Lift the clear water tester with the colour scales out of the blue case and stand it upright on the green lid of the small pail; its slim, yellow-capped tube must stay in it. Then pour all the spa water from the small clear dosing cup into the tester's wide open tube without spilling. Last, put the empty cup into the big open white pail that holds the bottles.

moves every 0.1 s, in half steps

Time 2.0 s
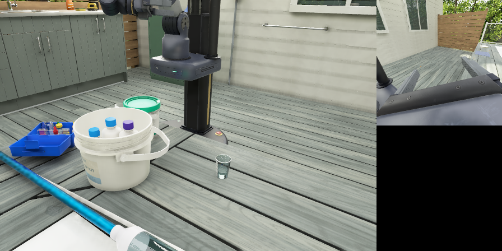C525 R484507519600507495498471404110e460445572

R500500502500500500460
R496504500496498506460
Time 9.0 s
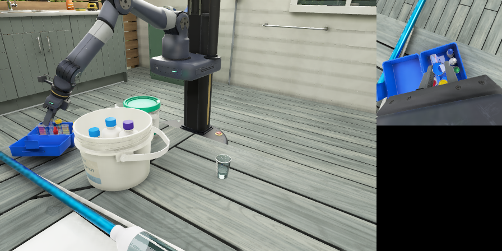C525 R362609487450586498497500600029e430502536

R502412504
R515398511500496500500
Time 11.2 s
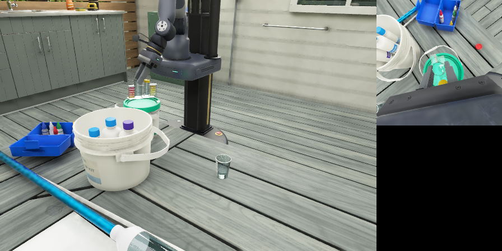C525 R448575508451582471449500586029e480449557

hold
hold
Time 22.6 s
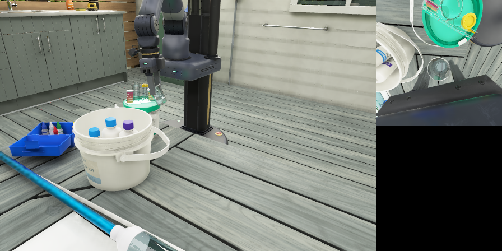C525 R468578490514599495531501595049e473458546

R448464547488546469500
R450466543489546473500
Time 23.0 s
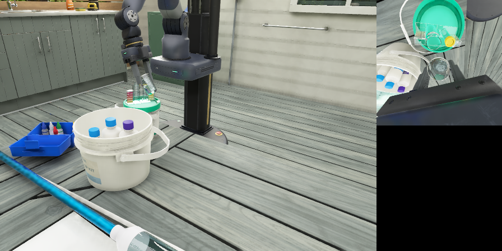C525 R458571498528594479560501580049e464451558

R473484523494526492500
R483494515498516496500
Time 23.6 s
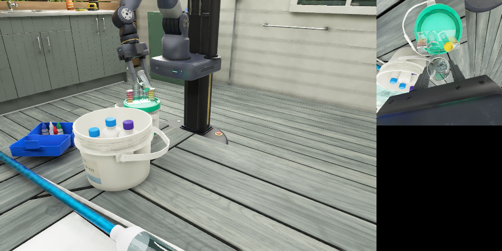C525 R454570501528592473568501573049e462449563

hold
hold
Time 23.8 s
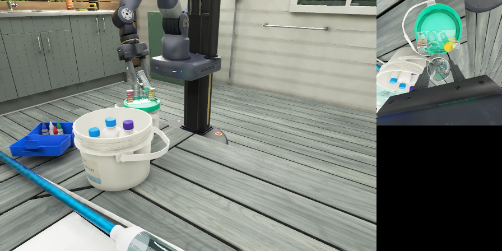C525 R454570501528592473568501573049e462449563

hold
R500500500
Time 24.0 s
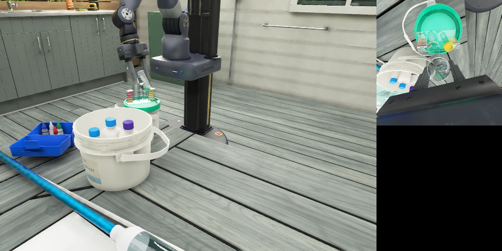C525 R454570501528592473568501573049e462449562

hold
hold
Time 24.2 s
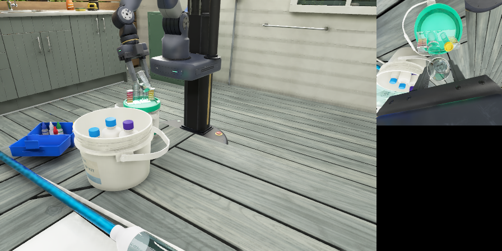C525 R454570501528592473568501573049e462449562

hold
hold
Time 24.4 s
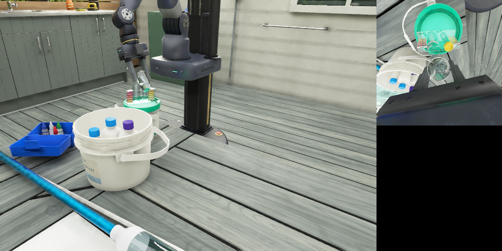C525 R454570501528592473568501573049e462449562

hold
hold
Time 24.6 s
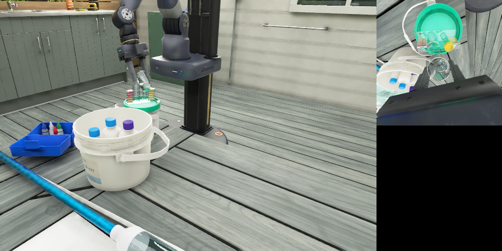C525 R454570501528592473568501573049e462449562

hold
R502502500494500492500
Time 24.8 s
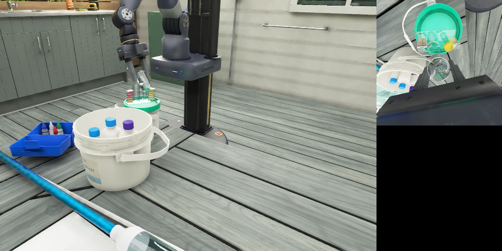C525 R454570501529592472568501573049e462449562

R504504500487500485500
R502504500485502481500
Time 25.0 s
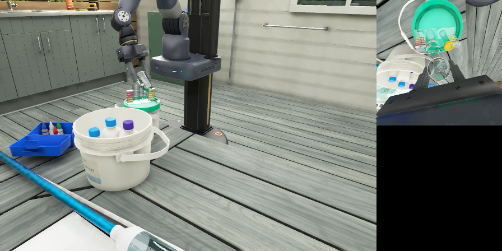C525 R455570500534588468568500573049e460450562

R500502500485500481500
R500502502485500485500
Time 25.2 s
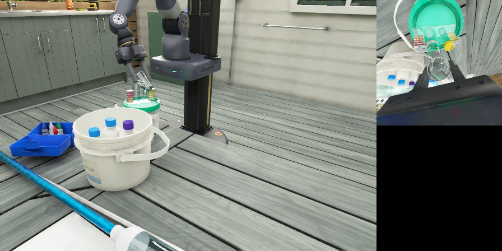C525 R455571500540584463568500573049e457451561

R500500502487500487500
R498498502489500487500
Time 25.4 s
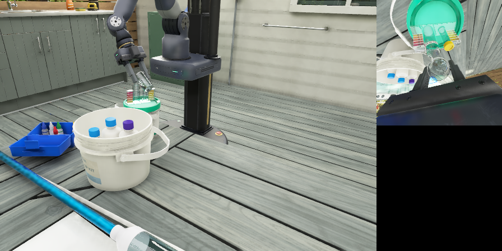C525 R455571500544580459568500573049e454452561

R498496502489500489500
R500496502492500492500
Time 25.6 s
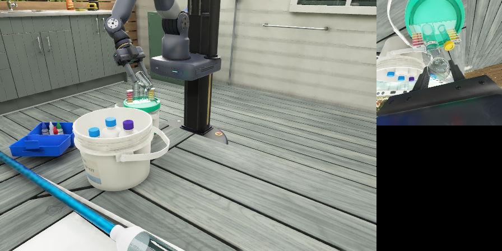C525 R455570500547576456568500573049e452453561

R500498502494500492500
R500498502494500492500
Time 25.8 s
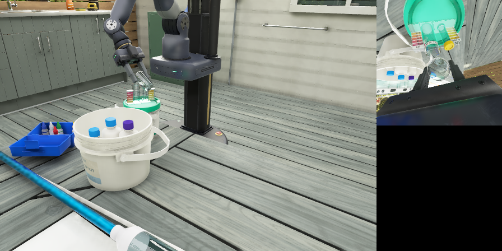C525 R455570500549574454568500573049e451454561

R500498502494500494500
R500498502494500494500
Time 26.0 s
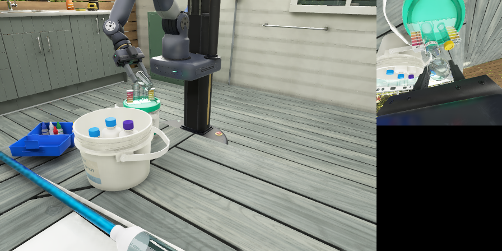C525 R455570500551572453568500573049e450454561

R500498502496500494500
R498498502496500496500
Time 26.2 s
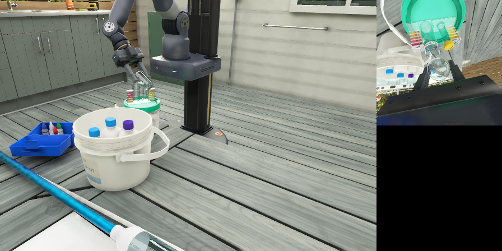C525 R454570500552570452568500573049e449455560

R498498502496500496500
R500498502496500496500
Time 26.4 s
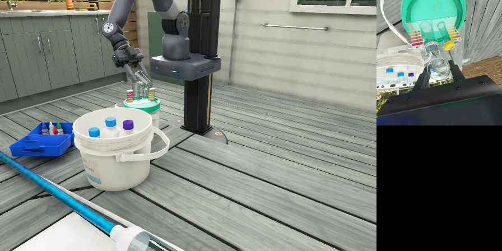C525 R454570500553569450568500573049e448455560

R502498502496500496500
R500498502498500496500
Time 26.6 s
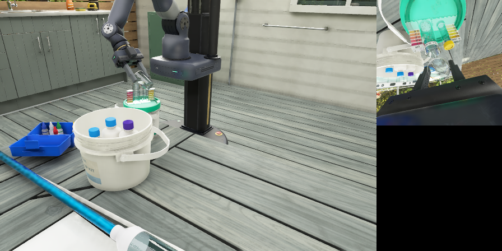C525 R455570501554567449568500573049e447456560

R498498502498500496500
R500498502496500496500
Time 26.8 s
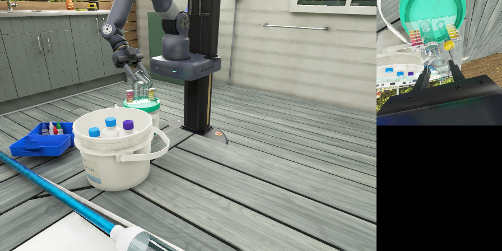C525 R454570501555566449568500573049e447456560

R500498502496500496500
R500498502496500496500
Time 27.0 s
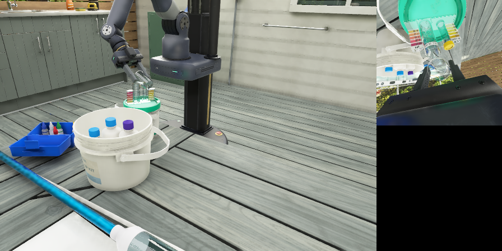C525 R454570501556564448568500573049e446457560

R500498502496500496500
R500498502496500496500
